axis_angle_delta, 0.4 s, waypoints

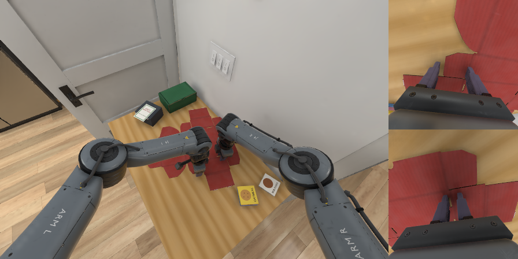R 604 -118 15, 0 0 -100, -96 -28 0, 22. L 530 9 22, 8 2 -100, 96 28 8, 62. Base. Head 4 55. Camera 232 4 773, 58 4 -82, 6 -100 0

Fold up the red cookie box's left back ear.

right position: 0.0 0.0 -0.9; rotation: 0.30 -0.93 0.19 0.2; gripper: 2.2
left position: 0.0 0.2 0.1
base: 0.0 0.0 0.0
head: -0.1 0.0
